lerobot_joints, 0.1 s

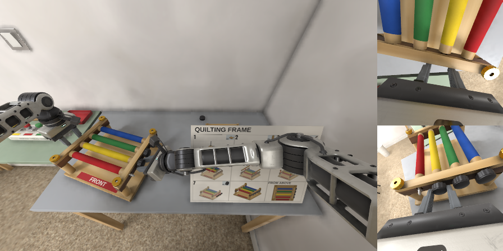R joints 59 13 -99 95 -150 27 37, 374 172 97, 24 78 -57, 95 -32 -5, 33. L joints 54 58 -54 61 72 -84 -110, 482 493 104, 0 0 -100, -95 31 0, 40. Torso joints 467. Base. Head 0 45. Camera 122 0 563, 71 0 -71, 0 -100 0
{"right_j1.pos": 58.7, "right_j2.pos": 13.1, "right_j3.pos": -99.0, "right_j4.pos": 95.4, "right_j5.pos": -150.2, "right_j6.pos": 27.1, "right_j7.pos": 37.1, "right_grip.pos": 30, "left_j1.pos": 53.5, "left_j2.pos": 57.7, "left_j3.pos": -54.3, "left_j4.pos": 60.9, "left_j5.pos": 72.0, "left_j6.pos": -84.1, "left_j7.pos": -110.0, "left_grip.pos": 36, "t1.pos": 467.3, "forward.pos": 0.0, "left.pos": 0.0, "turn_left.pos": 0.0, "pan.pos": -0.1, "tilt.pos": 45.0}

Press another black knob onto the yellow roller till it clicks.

{"right_j1.pos": 58.4, "right_j2.pos": 13.3, "right_j3.pos": -98.8, "right_j4.pos": 95.5, "right_j5.pos": -150.4, "right_j6.pos": 26.7, "right_j7.pos": 37.1, "right_grip.pos": 43, "left_j1.pos": 53.6, "left_j2.pos": 57.6, "left_j3.pos": -54.3, "left_j4.pos": 60.9, "left_j5.pos": 72.0, "left_j6.pos": -84.1, "left_j7.pos": -110.0, "left_grip.pos": 36, "t1.pos": 467.4, "forward.pos": 0.1, "left.pos": 0.1, "turn_left.pos": 0.0, "pan.pos": -0.1, "tilt.pos": 45.0}
